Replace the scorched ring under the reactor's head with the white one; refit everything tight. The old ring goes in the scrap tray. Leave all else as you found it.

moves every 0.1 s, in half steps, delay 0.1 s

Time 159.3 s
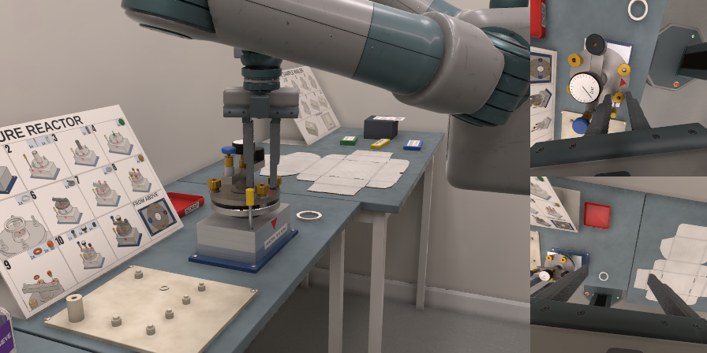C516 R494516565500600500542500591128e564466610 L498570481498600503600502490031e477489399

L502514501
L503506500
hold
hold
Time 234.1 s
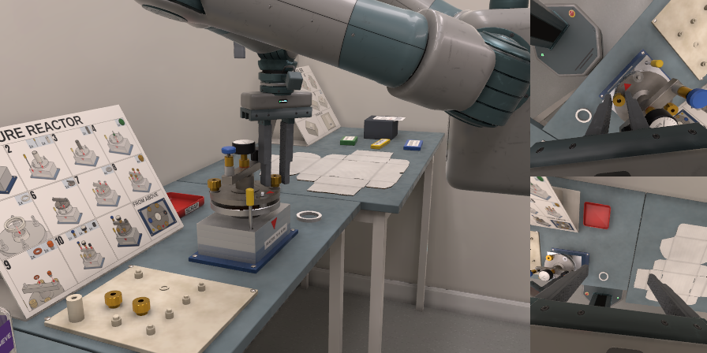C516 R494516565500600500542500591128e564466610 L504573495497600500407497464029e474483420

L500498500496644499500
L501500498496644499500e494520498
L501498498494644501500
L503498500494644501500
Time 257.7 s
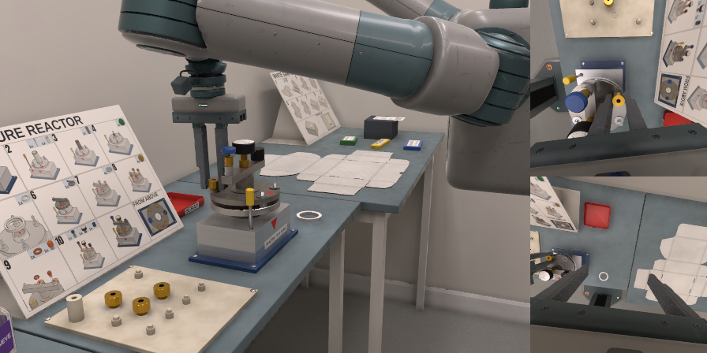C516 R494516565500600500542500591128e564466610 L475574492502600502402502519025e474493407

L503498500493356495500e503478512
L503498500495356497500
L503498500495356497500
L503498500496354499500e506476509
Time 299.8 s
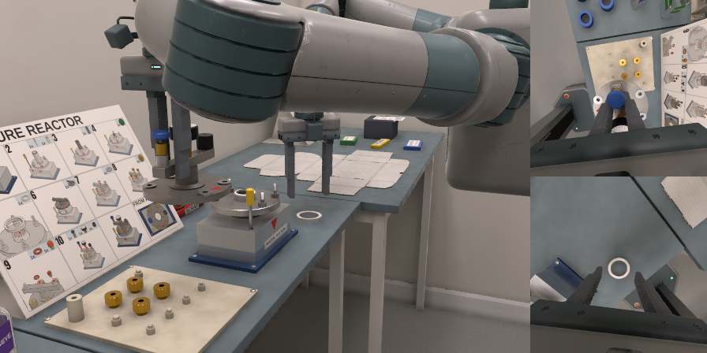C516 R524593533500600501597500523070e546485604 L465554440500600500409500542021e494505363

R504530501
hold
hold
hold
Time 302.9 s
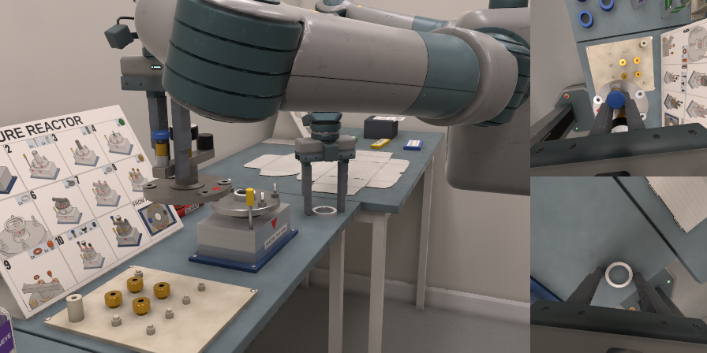C516 R533604540500600500597500523070e549493611 L465553440500600500409500542021e494505363

R503498502500500500460
R503498502500500500460
R503498502499500502460
R504498501499500502490
R504498501500500500490
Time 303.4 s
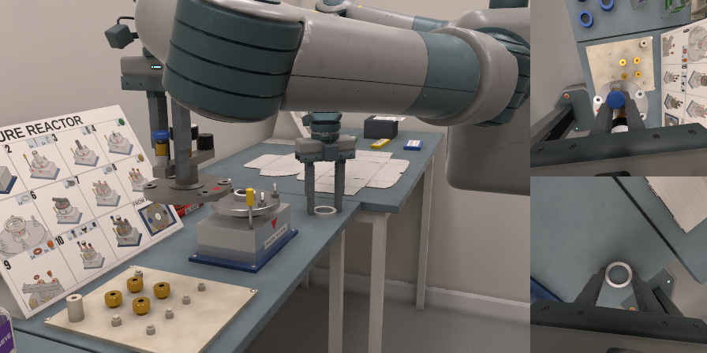C516 R533604541500600500597500523055e550493611 L465553440500600500409500542021e494505363

R503500500500500500490
hold
hold
hold
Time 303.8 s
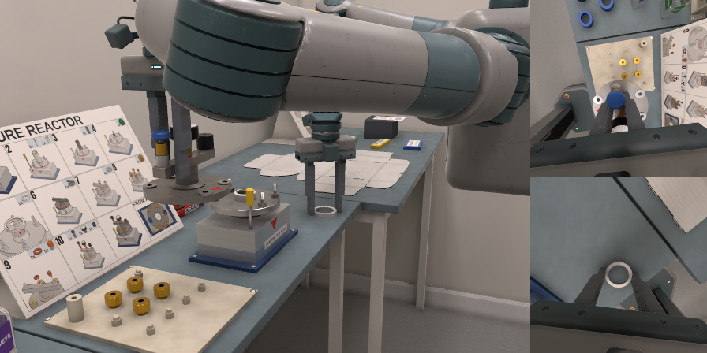C516 R534604541500600500597500523055e550493611 L465553440500600500409500542021e494505363

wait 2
R503472502
R503440500500498500500e519452501
R496400495500486500500e528422495
R486378482500472500500e528410485
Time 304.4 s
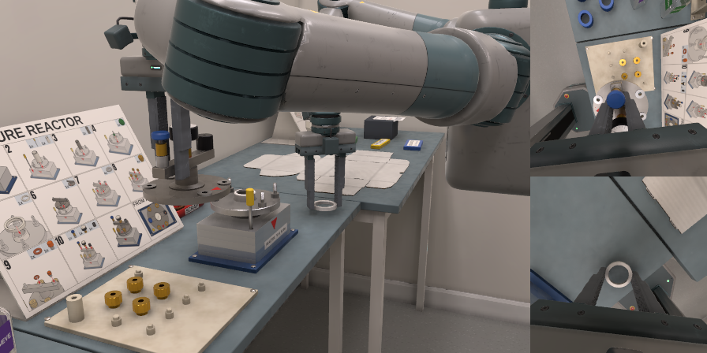C516 R533599541500600500597500524055e551490612 L465554440500600500409500542021e494505363

R463376459500458500500e507418466
R441388435500450500500e482438446
R425402416500444500500e461458430
R418412409500442500500e452474423
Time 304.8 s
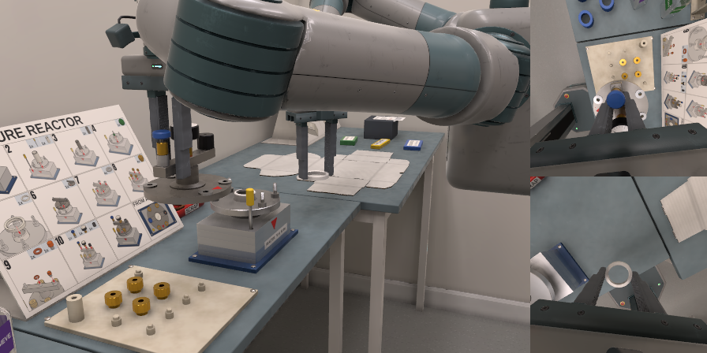C516 R526579533500600500589500546055e553476607 L465553440500600500409500542021e494505363

R413422405500442500500e445488416
R409434400499444502500e438500411
R405456395499444502500e431518404
R402478393499444502500e427532396
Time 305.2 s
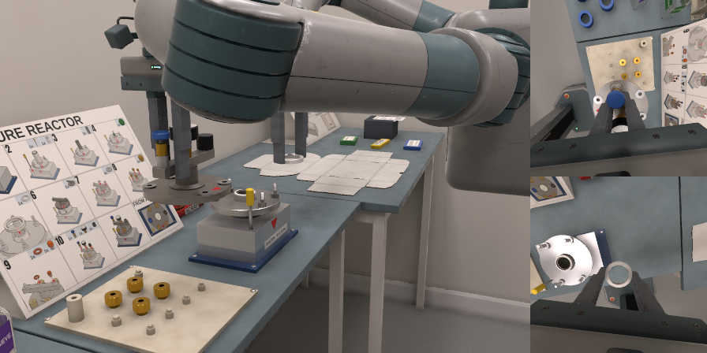C516 R510566516501600501568499573055e544472592 L465553440500600500409500542021e494505363

R400496392499450502500e427542389
R404508397499460502500e435546392
R427528423499476502500e449546414
R455546453
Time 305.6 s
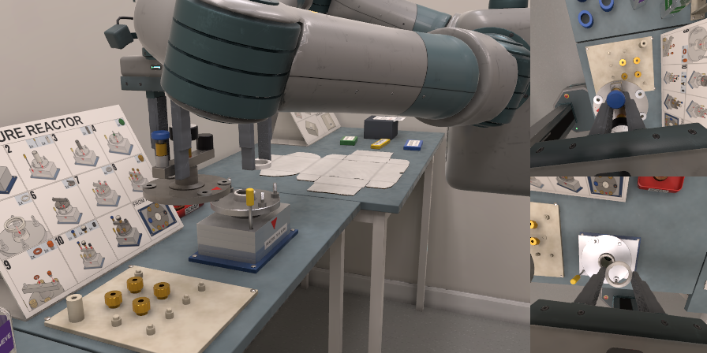C516 R493565498501600500545499589055e532478574 L465554440500600500409500542021e494505363

R480550480499496504500
R496544495
R502526501
hold
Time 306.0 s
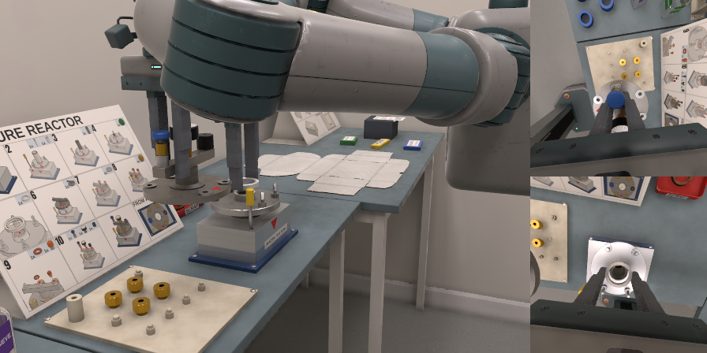C516 R489573494500600500542500591055e528484567 L465553440500600500409500542021e493505363

hold
hold
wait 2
R504504501
R504510501
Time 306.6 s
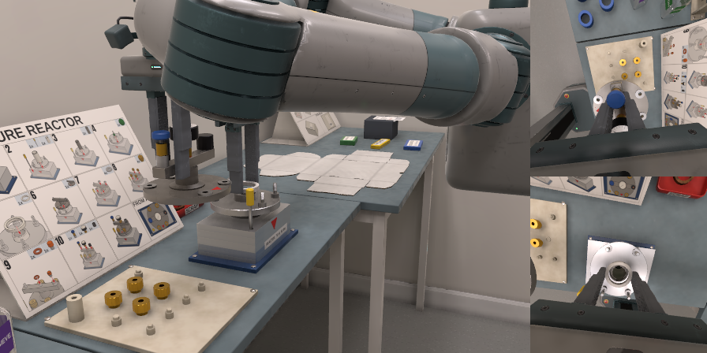C516 R489575494500600500542500591055e527485567 L465553440500600500409500542021e494505363

R504516501
R503516502
R503514502
R504512501
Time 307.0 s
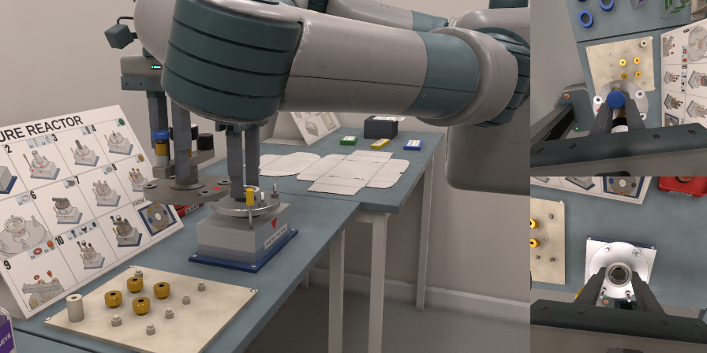C516 R489577494500600500542500591055e527486567 L465553440500600500409500542021e494505363

R504510501
R504508501
hold
hold
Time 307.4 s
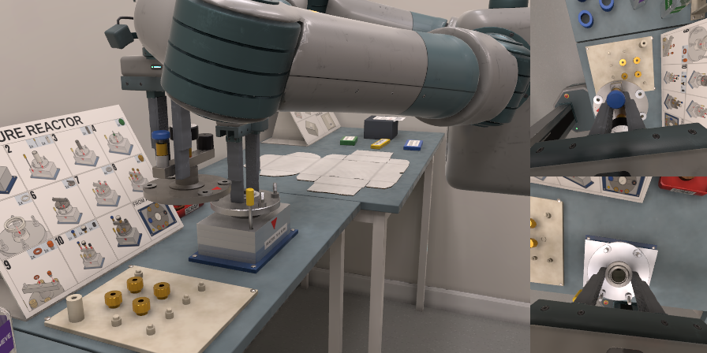C516 R489579494500600500542500591055e526487567 L465553440500600500409500542021e493505363

hold
R503500500500500500515
hold
hold
R503498502
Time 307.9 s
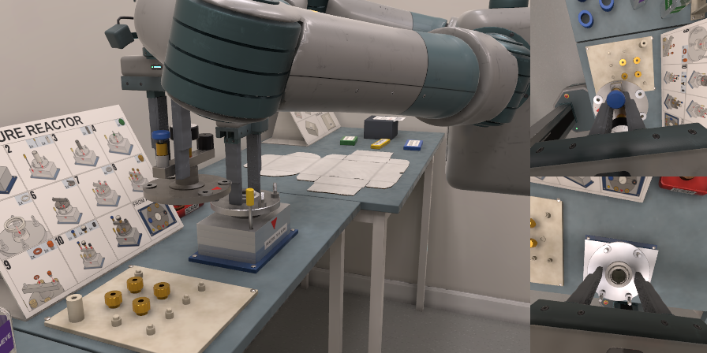C516 R489580494500600500542500591070e526488567 L465553440500600500409500542021e493505363

R503484502
R503456502
R505422503
R509394511e523444509
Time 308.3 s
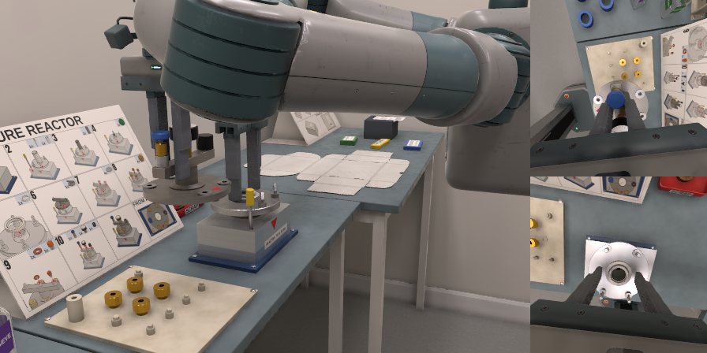C516 R489576494500600500542500591070e527487567 L465554440500600500409500542021e493505363

R521390532e533440529 L507488507
R536404563e544444559 L512488518
R551428591e551458586 L520488537
R560448609e558470601 L530490558
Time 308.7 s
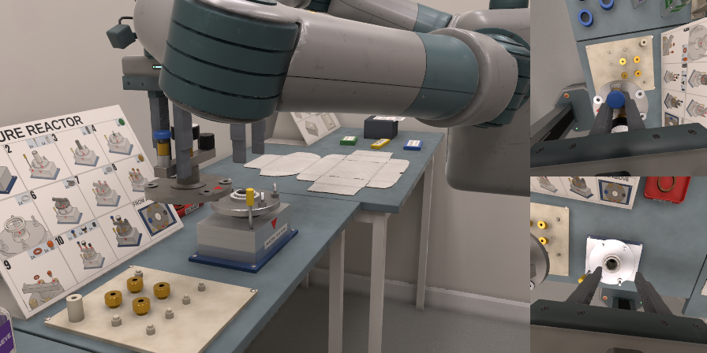C516 R493559500500600500542500591070e532476572 L465553441500600500409500542021e493505363

R565458615e565478605 L539490580
R567464617e570484604 L548490598
R565464615e576486604 L554490610
R565464615e580492601 L559490616
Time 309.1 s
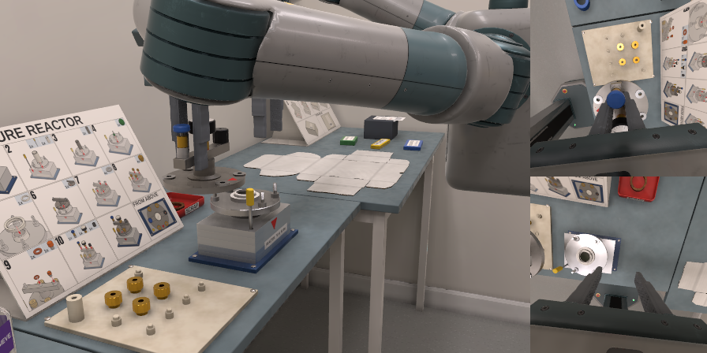C516 R503552520499600500542500591070e544471590 L471553455500600500409500542021e487502372

R567464617e585494598 L559490614
R565464618e590498594 L555490608
R565466615e594502589 L551490598
R563466611e597504582 L544494583
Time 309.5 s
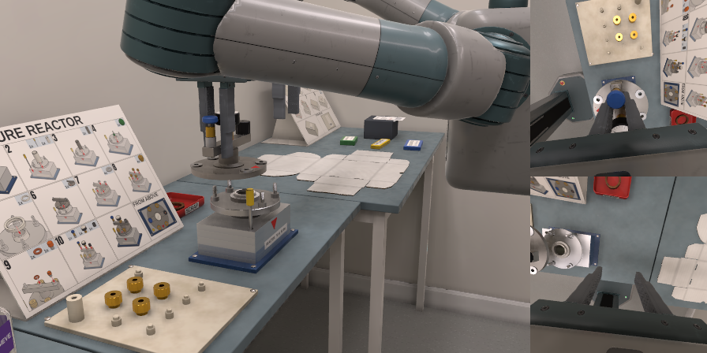C516 R513546540499600500542500591070e559469608 L480553474500600500409500542021e479498388

R556470597 L533500563
R546476580 L523508544
R532482552 L514516525
R517490527 L509524511
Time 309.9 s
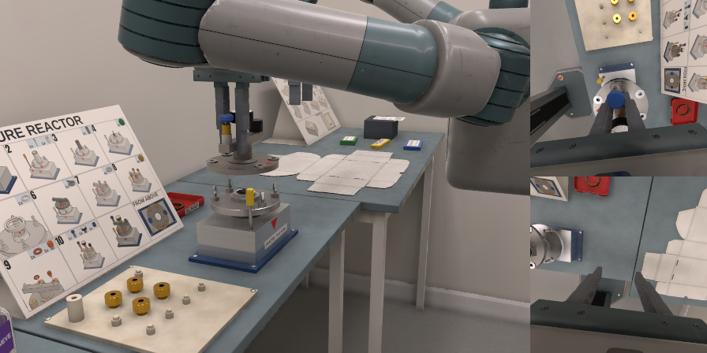C516 R522541556499600500542501591070e574470621 L485555485500600500409500542021e475496401

R509494509 L505524503
L504522501
L503514500
L502506501
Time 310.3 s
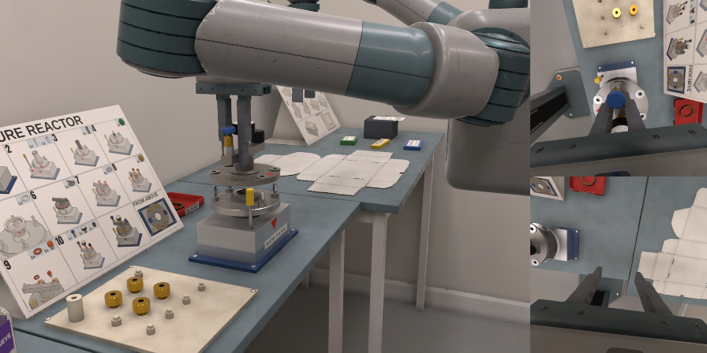C516 R523541558500600500542500591070e578471623 L486561486500600500409500542021e474499402

L503500502
hold
L504492501
hold
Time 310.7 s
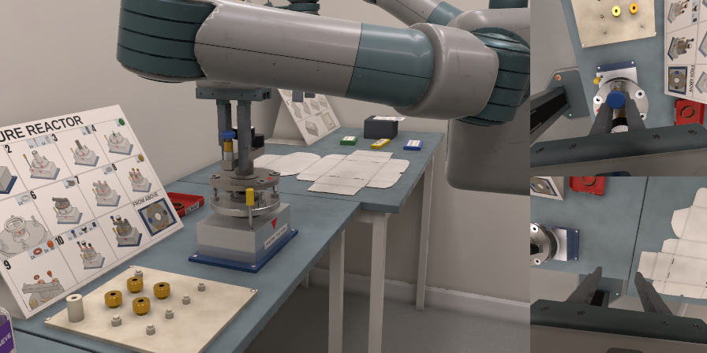C516 R523541558500600500542500591070e578471623 L486563486500600500409500542021e473500402

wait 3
L503490500
hold
hold
L503494500
L502498497
L502502497
L503504500
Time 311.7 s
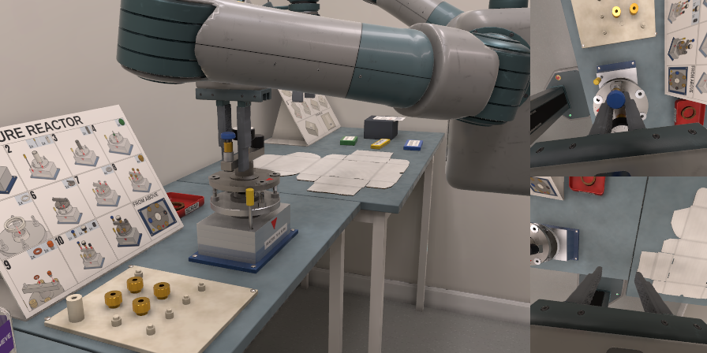C516 R523541558500600500542500591070e578471623 L486563486500600500409500542021e473501402

L503504502
L503506502
L503506500
L503506500
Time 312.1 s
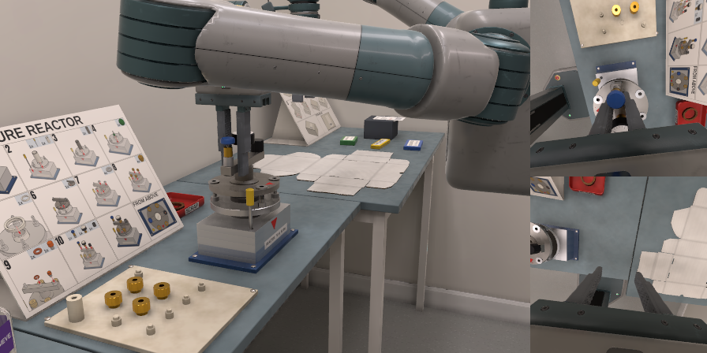C516 R523541558500600500542500591070e578471623 L485566485500600500409500542021e473502402

L503504500e500506503
L504504501e500504500
L504504501e500502503
L504502501e500506503
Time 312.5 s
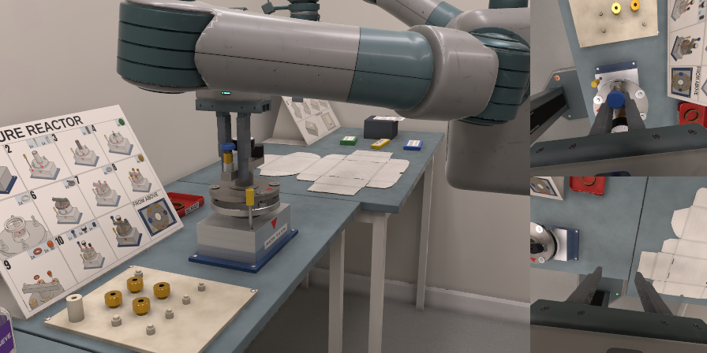C516 R523541558500600500542500591070e578471623 L485568485500600500409500542021e473503402

L503500500e500508503
L503498500e501506498
Le499502502
hold
